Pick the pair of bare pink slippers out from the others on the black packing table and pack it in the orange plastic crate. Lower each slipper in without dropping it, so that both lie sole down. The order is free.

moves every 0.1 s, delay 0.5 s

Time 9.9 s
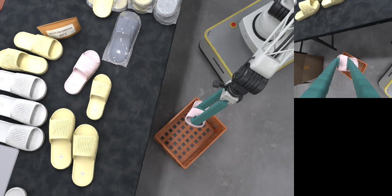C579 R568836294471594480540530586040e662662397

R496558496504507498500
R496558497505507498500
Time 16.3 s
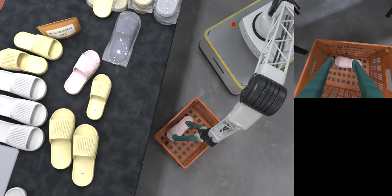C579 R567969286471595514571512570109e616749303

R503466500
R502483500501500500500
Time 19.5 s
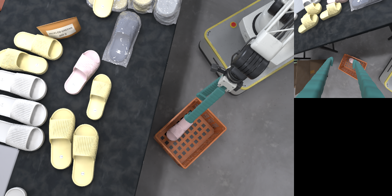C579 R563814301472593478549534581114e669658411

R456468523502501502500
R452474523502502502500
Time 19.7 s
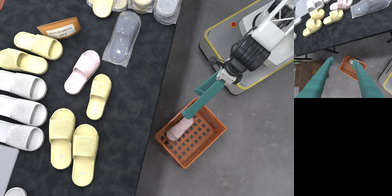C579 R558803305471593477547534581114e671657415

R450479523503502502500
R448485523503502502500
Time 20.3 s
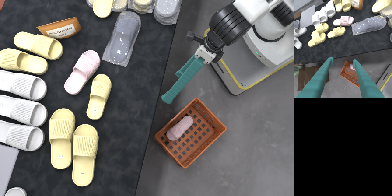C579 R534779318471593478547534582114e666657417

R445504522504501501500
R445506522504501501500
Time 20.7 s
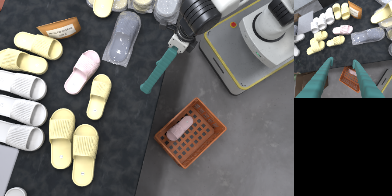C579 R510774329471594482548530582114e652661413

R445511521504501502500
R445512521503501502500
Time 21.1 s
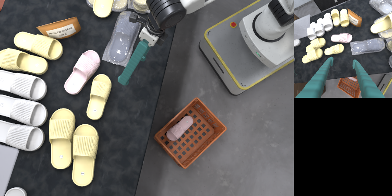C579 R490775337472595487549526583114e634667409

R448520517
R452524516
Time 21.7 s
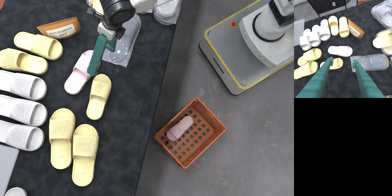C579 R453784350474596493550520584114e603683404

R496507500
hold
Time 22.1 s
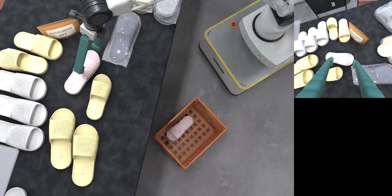C579 R437796355474596494549519585114e587695403

R497512499
R493524498
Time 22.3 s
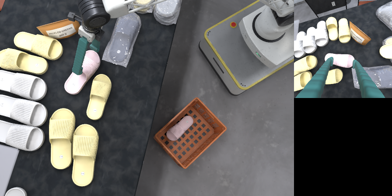C579 R435799356473596494549519585114e585696403

R491531497500499500500
R492526498
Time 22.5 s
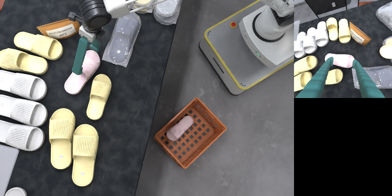C579 R435799356473596494549519585114e586696403

R493521499
R495517499
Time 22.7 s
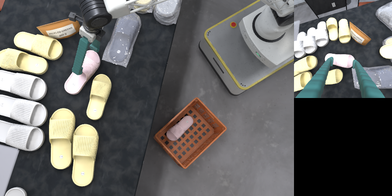C579 R435799356472596494549519585114e586696403

R497510499
hold
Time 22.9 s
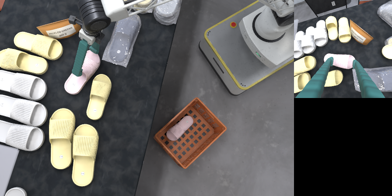C579 R433806355473596494549519585114e584697402

hold
hold
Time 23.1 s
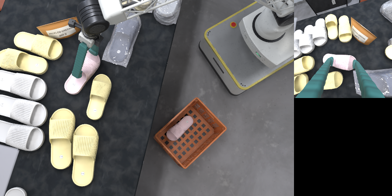C579 R431811355473596494548519585114e582699402

hold
R501500500500500500460
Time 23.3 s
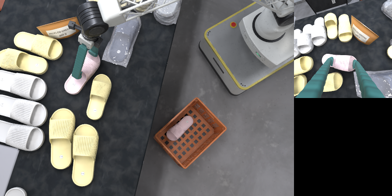C579 R430814354473596494548519585114e581700402

R501500500500500500460
R500500500500500500460
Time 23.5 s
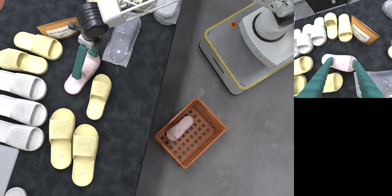C579 R430814354473596494548519585114e581700401

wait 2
R500500500500500500460
R500499500500500500460
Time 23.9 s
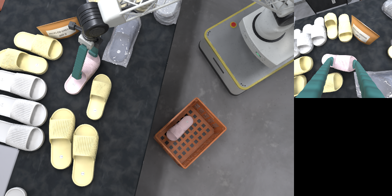C579 R430814354472596494548519585114e581700401

R500499500500500500460
R500500500500500500460
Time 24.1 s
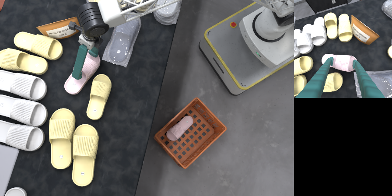C579 R430814354472596494548519585114e581700402

R500501500500500500490
R500500500500500500490
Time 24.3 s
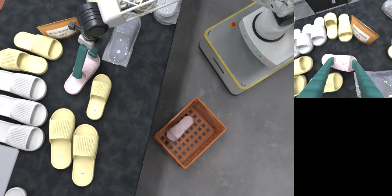C579 R430814354473596494548519585101e581700401

R500500500500500500490
R500500500501500500490
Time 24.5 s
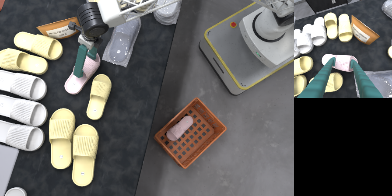C579 R430814354473596494548519585083e581700401

R500501500501500500490
R500493500501500500490
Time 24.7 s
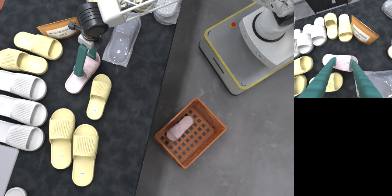C579 R430814354473596494548520585079e581700402

R500481500501500500490
R500465500501500500490
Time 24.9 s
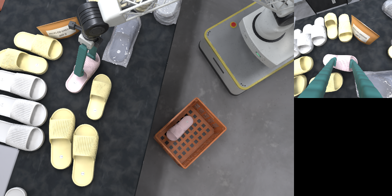C579 R430814354472596493548520585076e581700402

R500455500500500500490
R500453500500500499490
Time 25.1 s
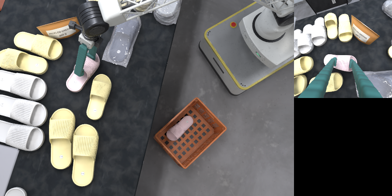C579 R430814354472596493548520585073e581700402

R500454500500500500490
R500467500500500500490
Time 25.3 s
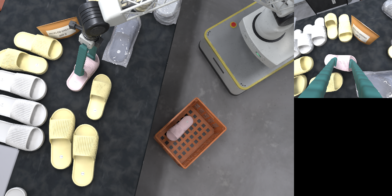C579 R430813355472596493548520585070e581700402

R501482500500500500490
R500497500500500500490
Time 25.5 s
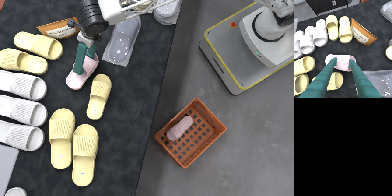C579 R430807354472596494548520585067e582699402

R500500500500500500490
R500499500500500500490
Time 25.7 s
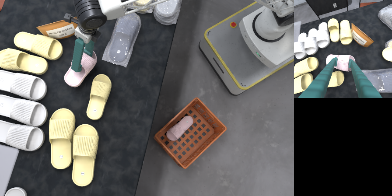C579 R430799354472596494548520585064e582700402

R500501500500500500490
R502498499500500500490
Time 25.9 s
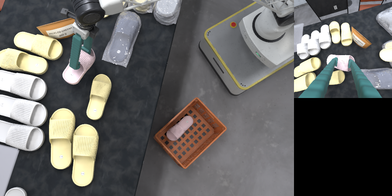C579 R430789354472596494548520585061e581700402

R513490494500501500490
R527482489500501500490
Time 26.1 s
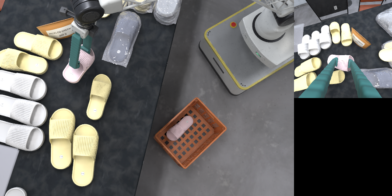C579 R430788354472596494548519585058e581700402

R541478484499500501490
R547480482499500500490
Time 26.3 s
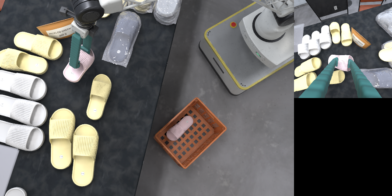C579 R430788354473596494548519585055e581700402

R551483480498500500490
R552486480498500499490
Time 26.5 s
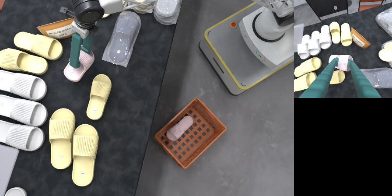C579 R431788354473596494548519585052e581700401

R553486480498500499490
R552488479498500499490
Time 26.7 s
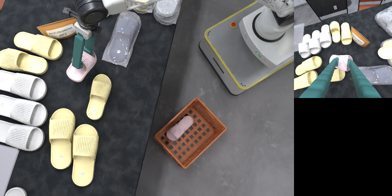C579 R436785352473596494549519585049e586696401

R552488479497500499500
R552488480496500499500
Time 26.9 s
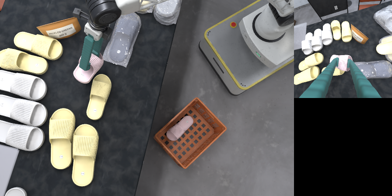C579 R445781348471596493549521585047e595689401

R552490479496499499500
R552490479496499499500
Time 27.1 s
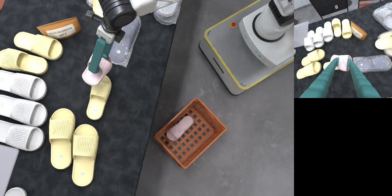C579 R453779345471595492549522585046e606682402

R553492479497500499490
R553493479497500499500
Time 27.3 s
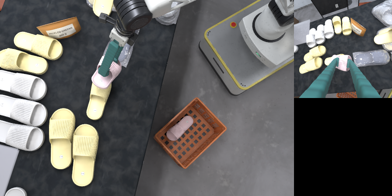C579 R467775340470595491549523584044e615677403

R553495478497499498500
R552497478497499498500
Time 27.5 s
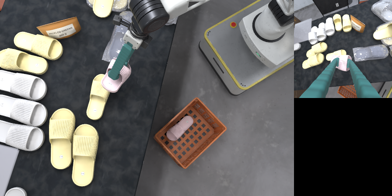C579 R478773335470595489549525584044e625672404

R552500478497499498500
R552502478496499498500
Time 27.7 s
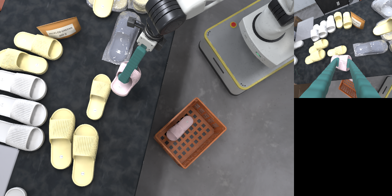C579 R486772332469594487548527583044e634667406

R552505478497498498500
R551508478497498498500
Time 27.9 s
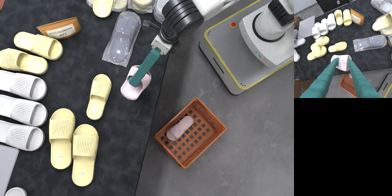C579 R497770327469594485548529583043e643664408

R551512478497498498500
R549516478
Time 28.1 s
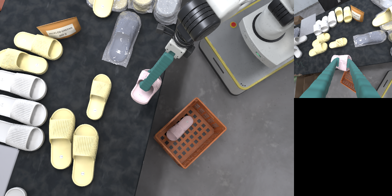C579 R508769323468594484548530582043e651662410

R548520478498499498500
R546525477498499497500
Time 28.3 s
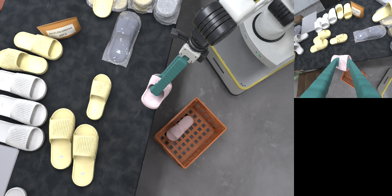C579 R521770317469593482548532582043e658659412

R543529478
R540534479498499497500
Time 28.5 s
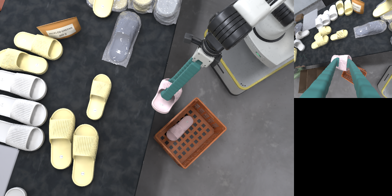C579 R532772312469593480547534582043e664658414

R537538481
R533541482498500497500
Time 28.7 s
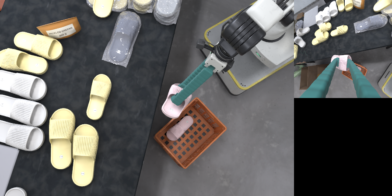C579 R543775308469592478546535582043e669657416

R529546483499501497500
R525548484
